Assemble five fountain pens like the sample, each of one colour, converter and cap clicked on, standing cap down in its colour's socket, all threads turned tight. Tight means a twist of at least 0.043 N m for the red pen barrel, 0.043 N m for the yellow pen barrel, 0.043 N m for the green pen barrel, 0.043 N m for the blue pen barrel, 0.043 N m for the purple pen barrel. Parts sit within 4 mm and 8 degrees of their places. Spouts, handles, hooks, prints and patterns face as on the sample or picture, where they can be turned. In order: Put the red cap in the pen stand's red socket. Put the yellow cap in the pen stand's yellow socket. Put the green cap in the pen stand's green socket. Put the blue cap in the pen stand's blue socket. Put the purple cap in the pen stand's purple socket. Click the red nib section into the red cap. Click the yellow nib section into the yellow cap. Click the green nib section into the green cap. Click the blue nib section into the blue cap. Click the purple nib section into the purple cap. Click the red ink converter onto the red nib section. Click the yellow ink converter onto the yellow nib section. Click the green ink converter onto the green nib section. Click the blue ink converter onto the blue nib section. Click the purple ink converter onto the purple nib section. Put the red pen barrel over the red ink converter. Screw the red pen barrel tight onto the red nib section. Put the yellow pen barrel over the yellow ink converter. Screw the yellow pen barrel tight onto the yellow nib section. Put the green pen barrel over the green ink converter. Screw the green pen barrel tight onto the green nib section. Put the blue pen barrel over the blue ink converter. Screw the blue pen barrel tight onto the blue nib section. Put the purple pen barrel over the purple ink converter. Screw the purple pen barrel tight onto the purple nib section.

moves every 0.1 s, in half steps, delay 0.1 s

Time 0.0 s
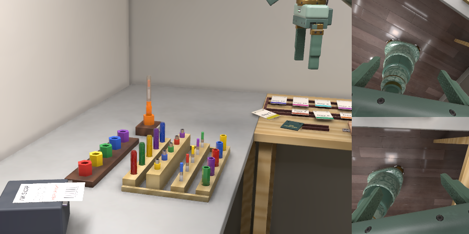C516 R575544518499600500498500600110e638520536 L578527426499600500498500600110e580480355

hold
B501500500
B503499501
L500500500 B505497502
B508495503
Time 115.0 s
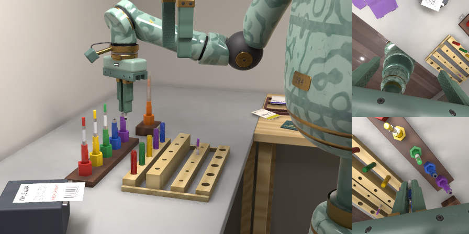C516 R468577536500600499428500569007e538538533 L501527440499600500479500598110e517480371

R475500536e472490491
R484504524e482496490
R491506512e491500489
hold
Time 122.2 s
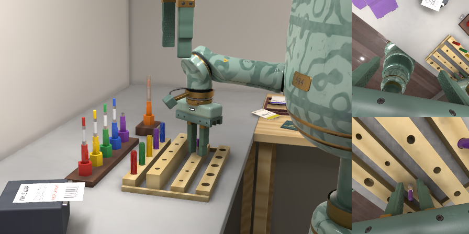C516 R515603528499600500428499570023e586547508 L501527440499600500479500598110e517480371

hold
hold
R501492502
R500482500
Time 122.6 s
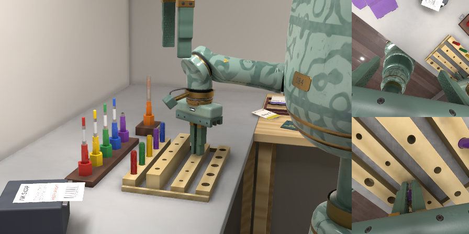C516 R515602528499600500428499570007e586547508 L501527440499600500479500598110e517480371

R500464500
R498444501
R484436512e488498558
R454442529e455500577
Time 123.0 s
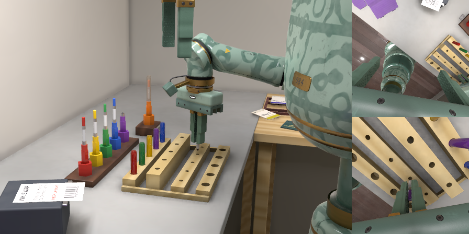C516 R515594528499600500428499570007e587547511 L501527440499600500479500598110e517480371

R430452543e427498580
R418460550e414494571
R417466551e412490559
R417470551e412486547
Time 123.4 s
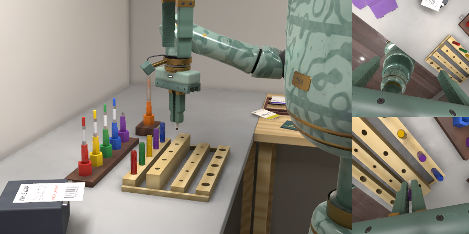C516 R498583539500600500428500569007e568545530 L501527440499600500479500598110e517480371

R415472550e413482537
R415476552e412476528
R418480550e417474521
R424482545
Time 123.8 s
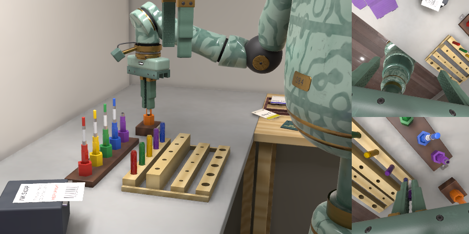C516 R482579548500600500428500570007e554542536 L501527440499600500479500598110e517480371

R436488537
R449494532e442484488
R463500524e454490481
R477506511
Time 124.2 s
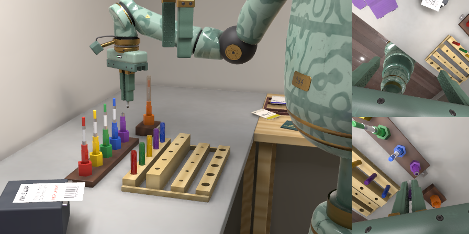C516 R468576557500600500428500570007e536536536 L501527440499600500479500598110e517480371

R489508504
R497504502
hold
hold
R500506500
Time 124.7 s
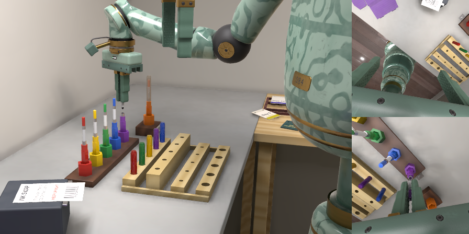C516 R466577557499600500428499570007e535536535 L501527440499600500479500598110e517480371

R500512500
R500512500
R500510500
R501508502
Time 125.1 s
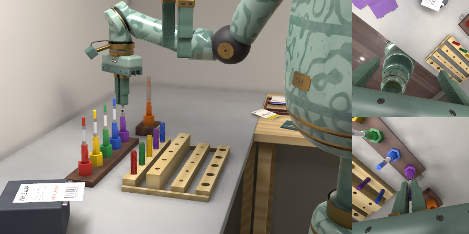C516 R466580557499600500428499569007e534536533 L501527440499600500479500598110e517480371

R503506501
R502504499
hold
hold
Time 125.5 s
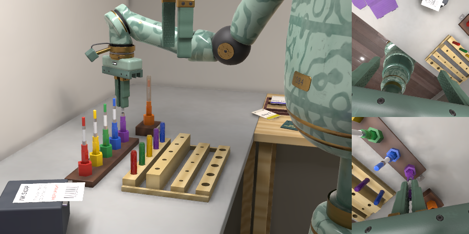C516 R466581558499600500428499570007e534537532 L501527440499600500479500598110e517480371

hold
R500502500
R500508500
R502512499
R503520498
